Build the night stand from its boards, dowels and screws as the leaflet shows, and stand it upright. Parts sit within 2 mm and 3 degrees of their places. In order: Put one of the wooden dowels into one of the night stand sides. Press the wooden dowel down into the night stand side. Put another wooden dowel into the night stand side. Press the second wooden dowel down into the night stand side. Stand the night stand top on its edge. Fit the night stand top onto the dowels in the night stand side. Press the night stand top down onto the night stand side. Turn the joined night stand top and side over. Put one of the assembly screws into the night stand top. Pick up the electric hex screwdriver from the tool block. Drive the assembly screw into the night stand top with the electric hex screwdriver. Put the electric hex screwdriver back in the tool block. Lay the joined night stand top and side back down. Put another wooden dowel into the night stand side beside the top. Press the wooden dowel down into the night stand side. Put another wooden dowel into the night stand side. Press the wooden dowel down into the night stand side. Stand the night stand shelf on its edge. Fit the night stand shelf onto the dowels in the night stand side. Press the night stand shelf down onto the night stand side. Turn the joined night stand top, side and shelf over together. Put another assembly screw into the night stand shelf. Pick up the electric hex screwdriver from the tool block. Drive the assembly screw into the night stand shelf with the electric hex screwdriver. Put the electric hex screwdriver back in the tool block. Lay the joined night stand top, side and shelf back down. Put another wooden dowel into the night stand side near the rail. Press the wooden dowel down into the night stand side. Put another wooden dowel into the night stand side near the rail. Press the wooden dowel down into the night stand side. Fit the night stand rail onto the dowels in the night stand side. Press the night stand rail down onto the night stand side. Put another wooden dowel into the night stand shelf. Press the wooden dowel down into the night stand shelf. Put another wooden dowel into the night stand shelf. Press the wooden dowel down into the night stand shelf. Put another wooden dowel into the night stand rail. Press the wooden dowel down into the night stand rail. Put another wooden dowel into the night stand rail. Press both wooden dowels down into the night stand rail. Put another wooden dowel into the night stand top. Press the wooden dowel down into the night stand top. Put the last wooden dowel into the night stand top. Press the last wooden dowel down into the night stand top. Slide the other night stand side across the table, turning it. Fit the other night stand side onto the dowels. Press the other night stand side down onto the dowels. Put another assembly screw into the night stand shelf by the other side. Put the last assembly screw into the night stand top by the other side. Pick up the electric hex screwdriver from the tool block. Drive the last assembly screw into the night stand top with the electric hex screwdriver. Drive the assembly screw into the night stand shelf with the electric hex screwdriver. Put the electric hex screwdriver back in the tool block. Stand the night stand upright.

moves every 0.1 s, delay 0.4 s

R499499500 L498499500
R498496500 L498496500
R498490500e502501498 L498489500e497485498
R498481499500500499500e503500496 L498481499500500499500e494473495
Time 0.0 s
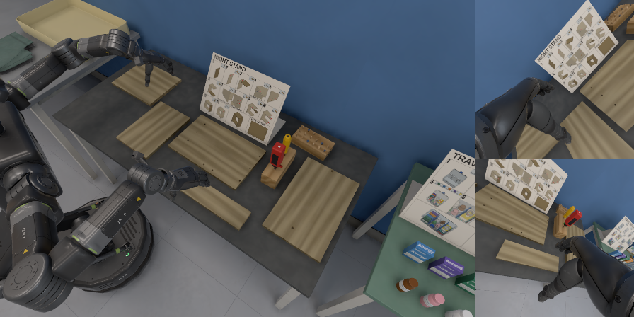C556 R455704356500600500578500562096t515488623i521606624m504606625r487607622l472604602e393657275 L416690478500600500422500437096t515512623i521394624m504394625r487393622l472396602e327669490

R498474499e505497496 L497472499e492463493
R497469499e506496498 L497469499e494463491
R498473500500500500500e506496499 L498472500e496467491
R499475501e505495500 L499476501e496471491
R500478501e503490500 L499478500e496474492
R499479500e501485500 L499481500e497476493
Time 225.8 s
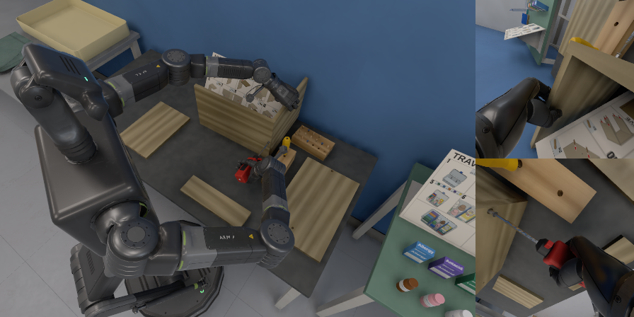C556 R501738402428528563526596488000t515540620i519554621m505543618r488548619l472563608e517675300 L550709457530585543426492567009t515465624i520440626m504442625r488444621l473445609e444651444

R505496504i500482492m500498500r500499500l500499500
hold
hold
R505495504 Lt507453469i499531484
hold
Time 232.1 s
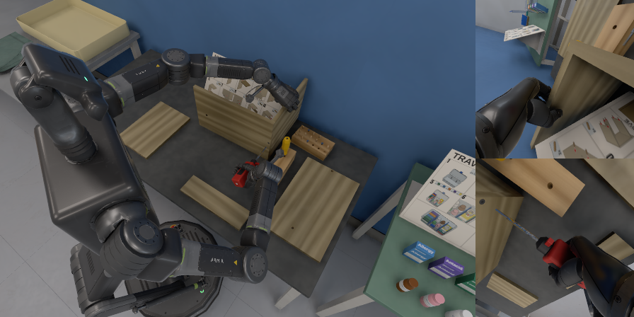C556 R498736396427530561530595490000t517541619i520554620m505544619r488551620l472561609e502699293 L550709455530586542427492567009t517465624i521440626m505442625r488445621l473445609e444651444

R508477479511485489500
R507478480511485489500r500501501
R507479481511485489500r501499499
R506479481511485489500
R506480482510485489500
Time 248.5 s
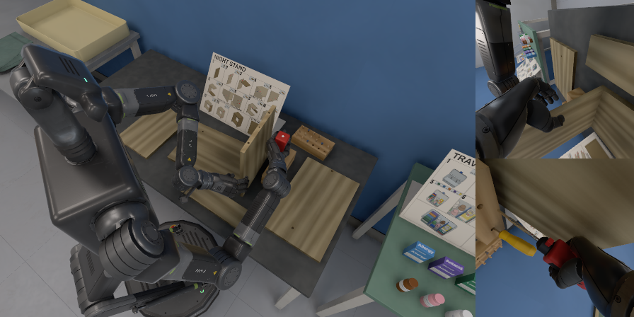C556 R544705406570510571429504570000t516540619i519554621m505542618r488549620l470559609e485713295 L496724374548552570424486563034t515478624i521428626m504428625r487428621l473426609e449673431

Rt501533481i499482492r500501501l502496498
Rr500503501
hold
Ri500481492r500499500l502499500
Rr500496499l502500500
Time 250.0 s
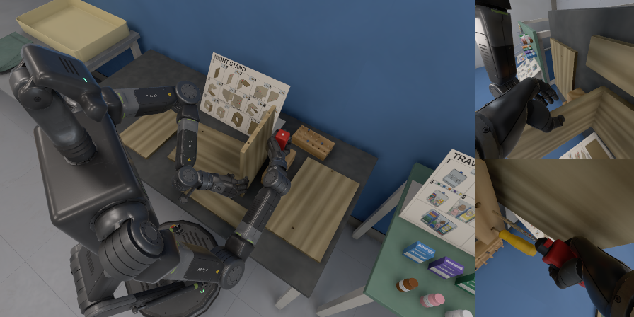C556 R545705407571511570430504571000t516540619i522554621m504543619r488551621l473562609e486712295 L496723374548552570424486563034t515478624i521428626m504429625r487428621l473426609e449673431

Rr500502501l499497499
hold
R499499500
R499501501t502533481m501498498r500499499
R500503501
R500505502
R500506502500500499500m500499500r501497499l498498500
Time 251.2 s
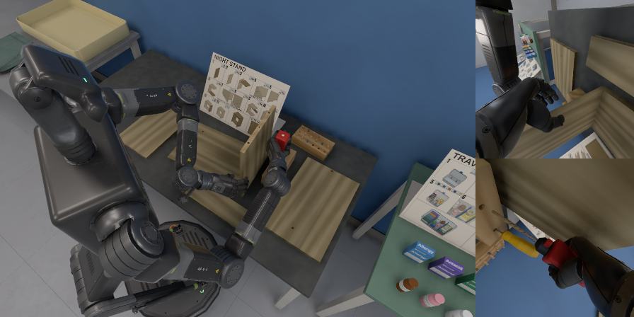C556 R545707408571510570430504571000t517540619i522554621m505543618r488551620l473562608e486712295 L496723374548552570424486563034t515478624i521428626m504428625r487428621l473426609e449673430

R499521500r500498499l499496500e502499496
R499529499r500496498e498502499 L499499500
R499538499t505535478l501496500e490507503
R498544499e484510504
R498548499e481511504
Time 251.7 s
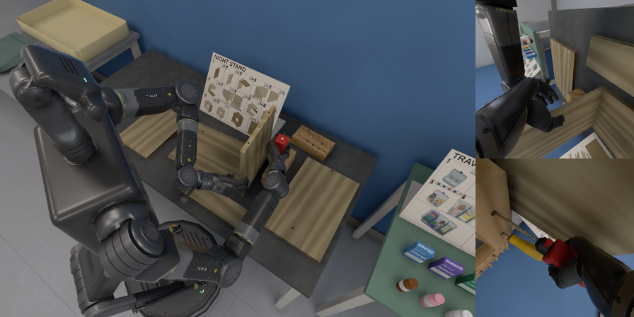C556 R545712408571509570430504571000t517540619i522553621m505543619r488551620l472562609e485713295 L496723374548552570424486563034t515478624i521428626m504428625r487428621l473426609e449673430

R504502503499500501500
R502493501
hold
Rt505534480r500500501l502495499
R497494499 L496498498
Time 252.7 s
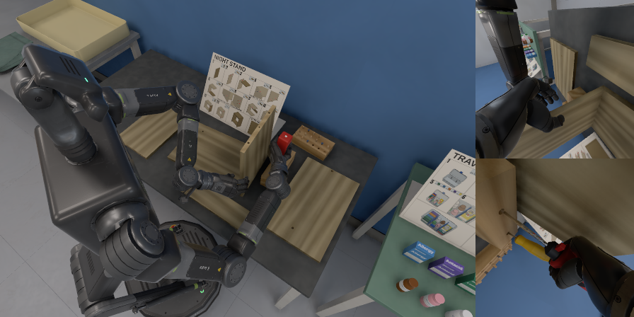C556 R547715409571511569430504572000t517541619i522553621m505543619r488548619l471562609e487712295 L496723374548552570424486563034t515478624i521428626m504428625r487428621l473426609e449673431

hold
R499497500
R499496500
R497495498500500499500
R495496497500499497500
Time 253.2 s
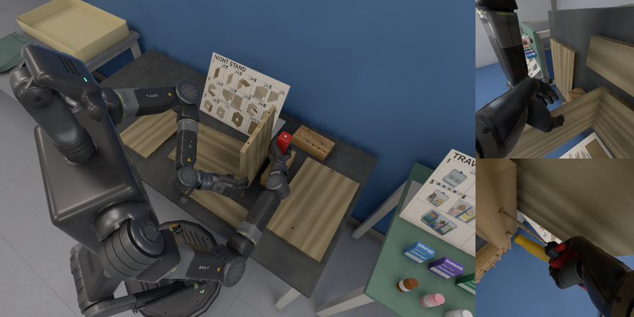C556 R547715409572509569430504572000t517541619i522553621m505543619r488550620l470562609e487712296 L496723374548552570424486563034t515478624i521428626m504428625r487428621l473426609e449673430

R494498496500499496500
R494499496500499496500
R495500496500500497500
R497501498t503533481m500499500l500495499
R499502499
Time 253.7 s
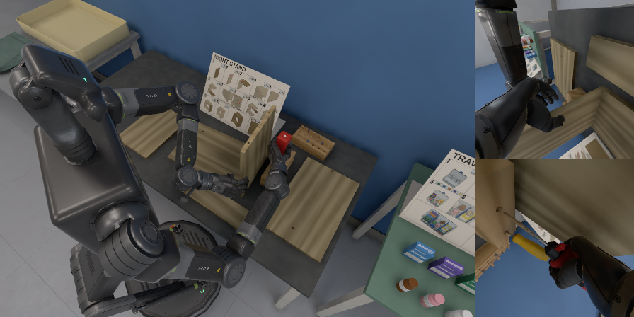C556 R547714409571508569430505571000t516541618i522553621m505543619r488549620l470563610e487712295 L496723374548552570424486563034t515478624i521428626m504428625r487428621l473426609e449673430

R500502500
hold
hold
hold
hold
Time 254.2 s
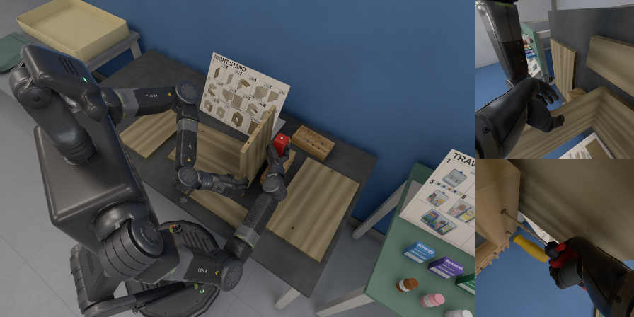C556 R545714408571504570430508571000t516541619i522553621m505543619r488548620l470562609e485713293 L496723374548552570424486563034t515478624i521428626m504428625r487428621l473426609e449673430

hold
R499501500
R499504500
R499510500t503533481m500498499r501498499l499496500
R499515500
R499521500
R498523500r500498499l501494499
R499521500
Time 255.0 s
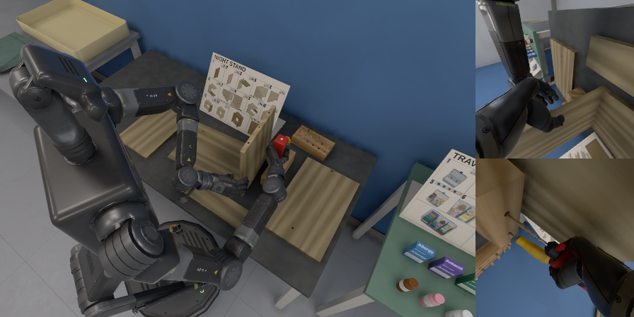C556 R545716408571504570430508571000t516541619i522553621m505543619r488548620l470562609e485713294 L496723374548552570424486563034t515478624i521428626m504428625r487428621l473426609e449673430

R499514500e478508520
R499507500e479507520
hold
R499500500
hold
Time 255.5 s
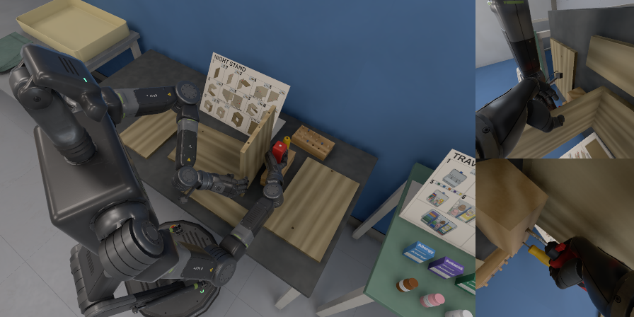C556 R545726408571504570430508571000t516541619i522553621m504543619r489547619l469562610e480715297 L496723374548552570424486563034t515478624i521428626m504428625r487428621l473426609e449673430

hold
Rt502533481r500500499
hold
hold
R500497499t502533481m501498498r500498499
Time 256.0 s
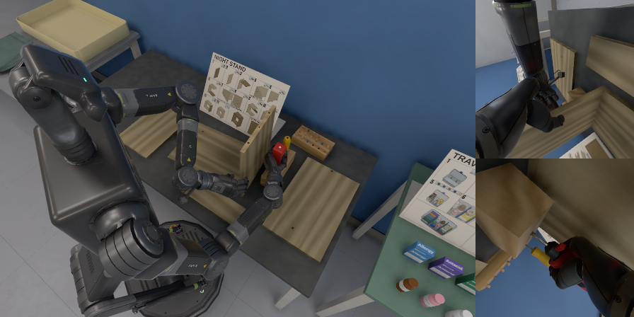C556 R545728408571504570430508571000t516541619i522553621m504543619r489547619l469562610e475717302 L496723374548552570424486563034t515478624i521428626m504428625r487428621l473426609e449673430

hold
hold
R499499500t501533481m499499500
hold
hold
Ri497482492m500497498r500500501
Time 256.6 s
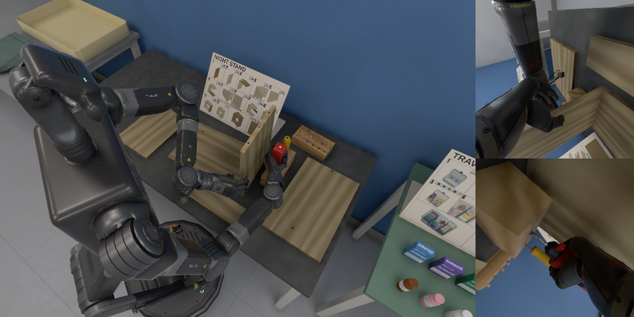C556 R545728407571504570430508571000t516541619i522553621m506543619r488546617l469562610e475717302 L496723374548552570424486563034t515478624i521428626m504428625r487428621l473426609e449673430

R499498500
hold
Rr500502501
R499499500500501500500
R500502499500503500500e499501498
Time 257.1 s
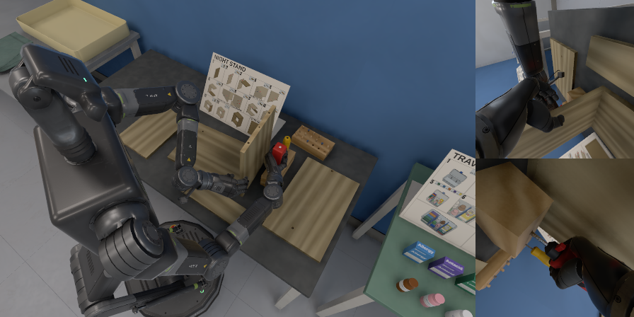C556 R545728408571504570430508571000t516541618i522553621m504543618r488546618l469562610e475717302 L496723374548552570424486563034t515478624i521428626m504428625r487428621l473426609e449673430

R500504499499505500500r501498499e497502498
R501506499499506500500r500501501e494502499
R500504499500506500500e493502501
hold
Rr500502501
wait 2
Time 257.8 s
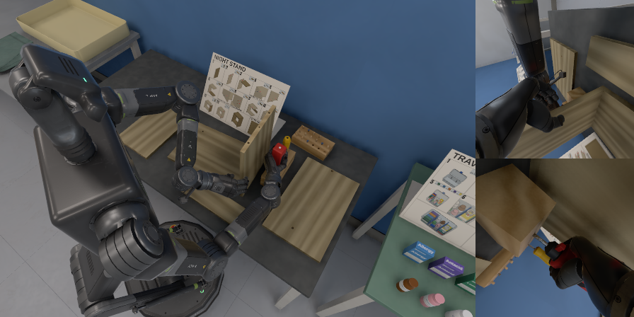C556 R546729407575505566434508575000t516541618i522553621m504542618r489548619l469562610e474718302 L496723374548552570424486563034t515478624i521428626m504428625r487428621l473426609e449673430

R499499500t500519491i498490496m500499499l500497500
Rt500502500i500499500m500499500r500499500l500499500
Rt500499500i500501500m500501500r500500499l500501500
Rt500499500i501501500m500502500r500501500l501501500
Rt499500499i500501500m499503500r500503500l500502500
Rt499499499i501501500m499503500r500504500l500502499
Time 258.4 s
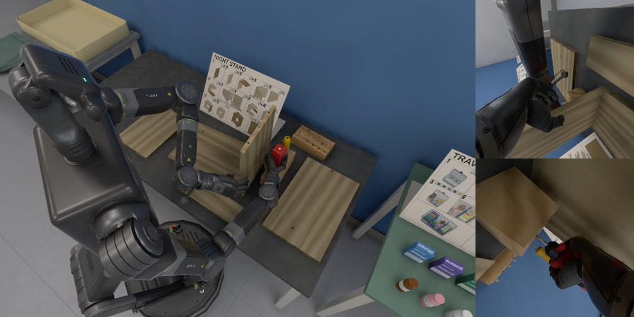C556 R546730407577504563436508577000t516540619i521554621m504543618r488550621l469562610e472718302 L496723374548552570424486563034t515478624i521428626m504428625r487428621l473426609e449673430

Rt498488503i500513503m498515504r500510500l501509499
Rt498477505i500525504m498527506r499523502l502514499
Rt499468504i498530503m498526505r499525501l501518499
Rt500476502i499523501m499526503r499525500l501517500
Rt500485500i499515500m501521501r500517500l502512499
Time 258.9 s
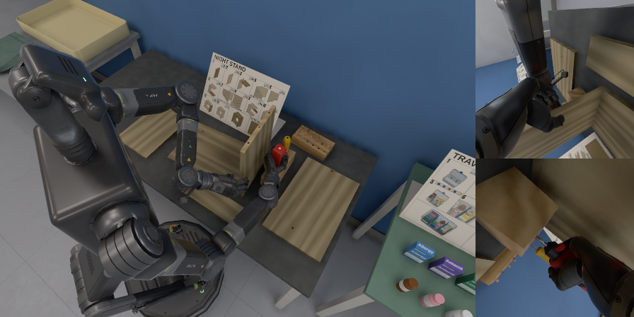C556 R546730407577504563436508577001t516536619i523558621m503546619r488553620l469566609e472718302 L496723374548552570424486563034t515478624i521428626m504428625r487428621l473426609e449673430

Rt500495500i500505500m502516501r501512500
Rt500499500i499500500m503508500l501503499
Ri500497500m502503500
Ri500498500
hold
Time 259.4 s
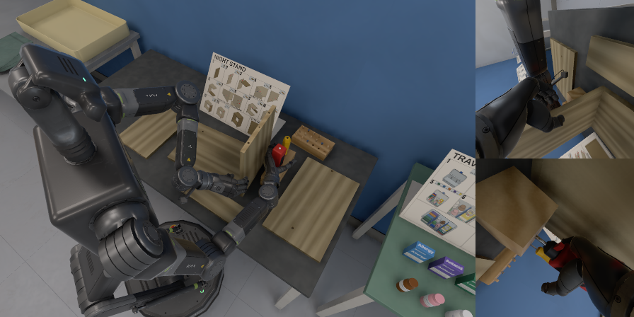C556 R546730407577504563436508577073t515502624i521594625m502586625r487588622l472590609e472718302 L496723374548552570424486563034t515478624i521428626m504428625r487428621l473426609e449673430

hold
R497497497
R495493495e503501487
R493480493e514498476
R494467494e525492469
R495456495e526490475
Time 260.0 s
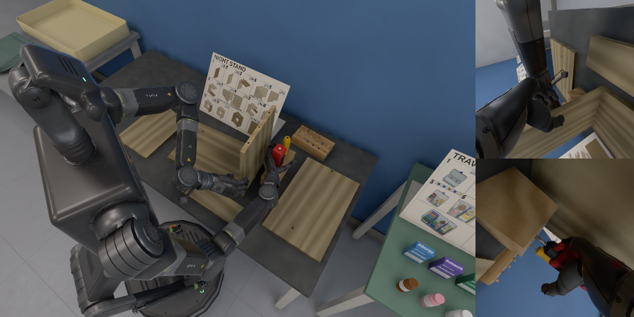C556 R546730407577505563436508577074t515502624i521591625m504591625r488592622l472594608e472718302 L496723374548552570424486563034t515478624i521428626m504428625r487428621l473426609e449673430

R495451497e518492486
R495447497e508496497
R496446497e504497504
R496456497e502498506
R497467498e502499506
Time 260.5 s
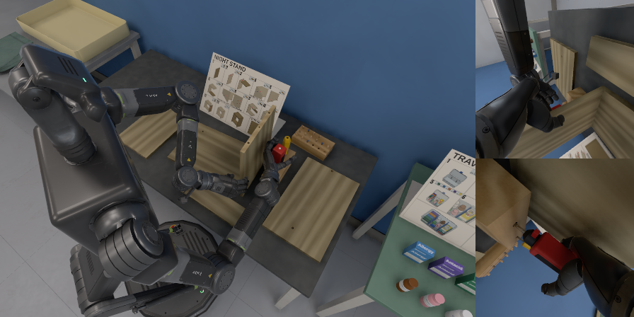C556 R543718404577504563437508577074t515502624i521591625m504591625r488592622l472594608e479716292 L496723373548552570424486563034t515478624i521428626m504429625r487428621l473426609e449673431

R498482499e501500504
hold
hold
hold
hold
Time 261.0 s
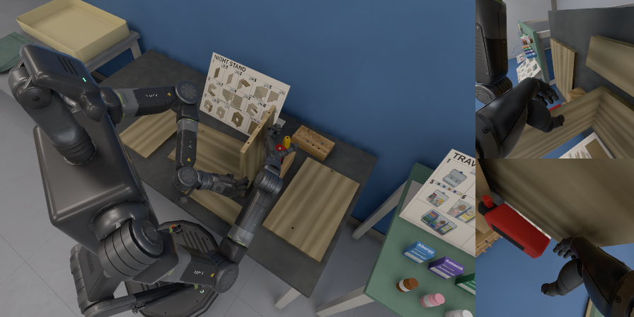C556 R542697403577505563436508577074t515502624i521591625m504591625r488592622l472594608e482715292 L496723374548552570424486563034t515478624i521428626m504428625r487428621l473426609e449673431

hold
R499500500
hold
R499500500
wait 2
Re505497495
Re514492488
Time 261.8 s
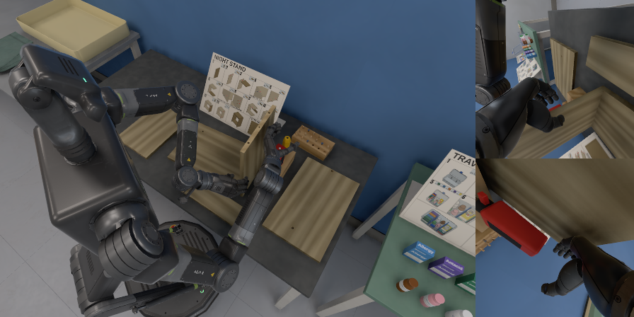C556 R542697403577505563436508577074t515502624i521591625m504591625r488592622l472594608e482715293 L496723374548552570424486563034t515478624i521428626m504428625r487428621l473426609e449673431

R499498500500500499500e522486482
Re525484481
Re524483483
R499499500
hold
hold
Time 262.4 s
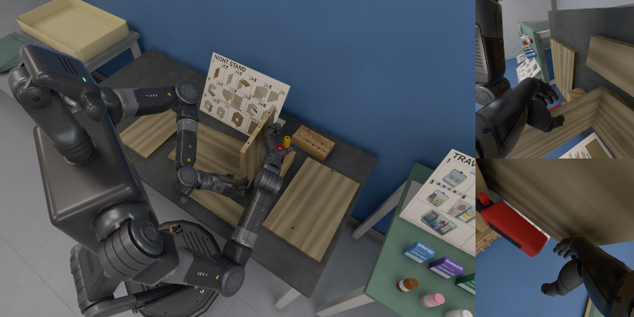C556 R542697403577504563437508577074t515502624i521591625m504591625r488592622l472594608e486712289 L496723374548552570424486563034t515478624i521428626m504428625r487428621l473426609e449673430

hold
R500498493500502504500 L488501500500497502500t500498500i500502500m500501500r501502500l500502500
R500497485500505508500 L477503501500494504500t501491498i500506499m500503499
R501496476500508513500 L467505507499490507500t500497500i500502500m500501500
R501494471500510516500 L464505516498488508500t500501500m500501500
R501494468500511518500 L467505527495486510500e481506518
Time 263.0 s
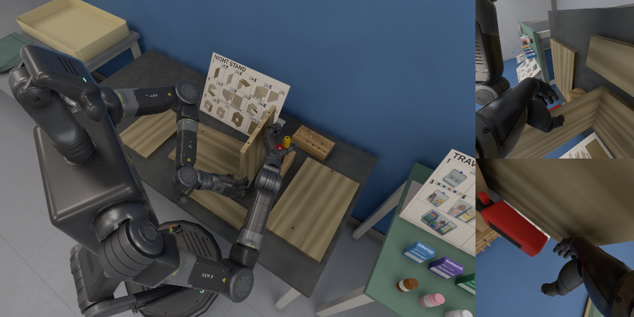C556 R542697403577504563437508577074t515502624i521591625m504591625r488592622l472594608e492708285 L496723374548552570424486563034t515478624i521428626m504428625r487428621l473426609e449673430

R500493469500512518500 L474503535493487511500e476498528
R500492470500512518500 L482499541491487511500e470491536
R500491470499512518500 L487496544490488511500e465487540
R499490470499512518500 L491492547488488510500e460480541
R498491470499512518500 L494489548487489509500
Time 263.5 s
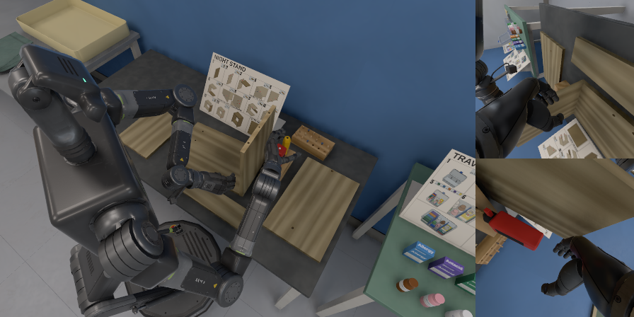C556 R543696392582521553446496584074t515502624i521591625m504591625r488592622l472594608e484713284 L482726379531559575417479551029t515475624i521431626m504430625r488430621l472428609e444678433

R498490470500512518500 L497484550487490507500
R498490470500512518500 L498481551486490506500
R497491469499512518500 L500478551485490505500
R497491468499512518500 L501476551485490505500
R497491467499512518500e506498506 L503473551485491503500
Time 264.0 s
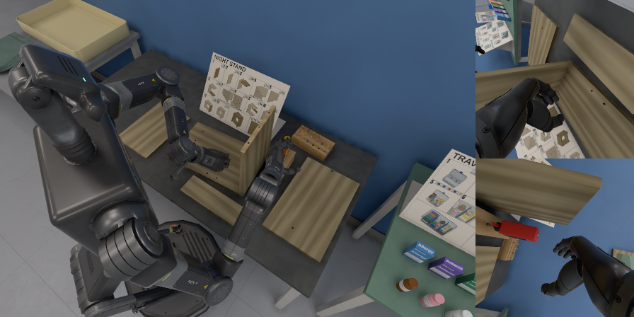C556 R543693376581546537467483593074t515502624i521591625m504591625r488592622l472594608e478717285 L475725400505575566412471538030t515476624i521431626m504431625r488430621l472428609e427671451

R497491466499512518500 L503471549486491502500
R496492464499512518500 L504469548487491501500
R496492462499512518500 L504468547487491500500
R496493461499512518500 L505467546487491498500
R495493459500512518500 L505467546488491497500e478484502
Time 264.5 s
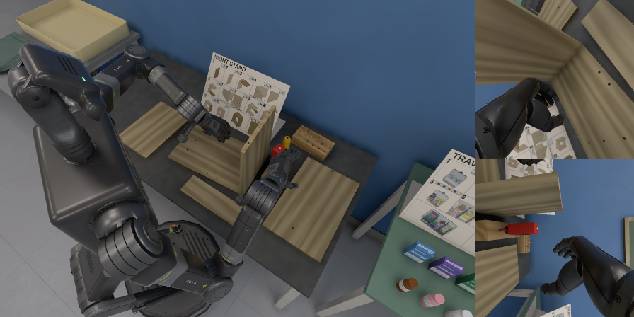C556 R541690361569569522492477597074t515502624i521591625m504591625r488592622l472594608e479717287 L475715424488588546409472531030t515476624i521431626m504431625r488430621l472428609e403658464

R494493458499512518500e515490485 L505466545490491496500
R494493457499512518500e519486470 L505466544490491496500
R493494455499513518500e519483459 L506467543491491495500
R492494453499513518500e515481453 L507467544492491494500
R490493452499512518500e510478448 L508467543493491493500
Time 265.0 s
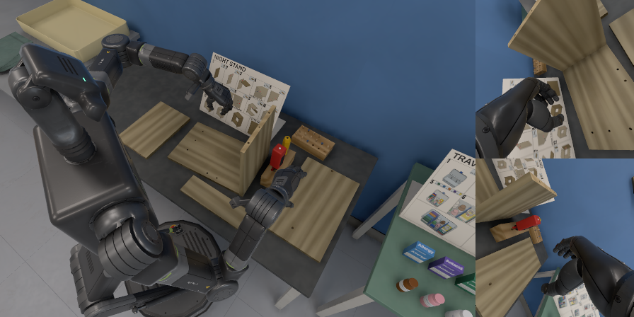C556 R538687342549587510518479596074t515502624i521591625m504591625r488592622l472594608e483714286 L477701446484596523405479523030t515476624i521431626m504431625r488430621l472428609e389650467

R488493453500512518500e505475443 L508468543494491493500
R488493457500511516500e500475445 L508473537496492493500
R488494461500510514500e496476450 L507478532497493494500
R490494471500507511500e494479461 L506484523498495495500
R492496479500505508500e493483469 L504489516499496496500
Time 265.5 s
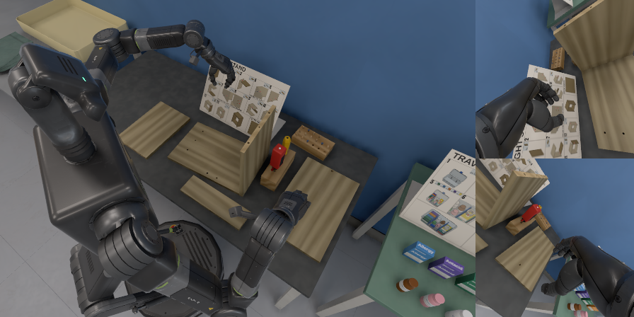C556 R533685321522597502543489590074t515502624i521591625m504591625r488592622l472594608e490706267 L481685467491599506401490511030t515476624i521431626m504431625r488430621l472428609e385646467

R496497489e496489483 L502494508
L500498503
hold
hold
hold
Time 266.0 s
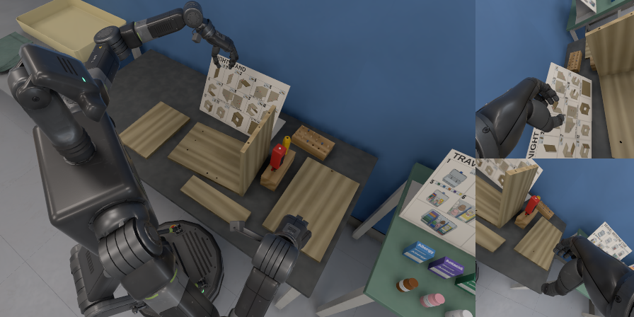C556 R527682304502600500557499582074t515502624i521591625m504591625r488592622l472594608e488696245 L484675481500600500400500501030t515476624i521431626m504431625r488430621l472428609e387644467

hold
hold
R501500499 L500499499
hold
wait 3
Lt500504501i500494501m500498501r500501500
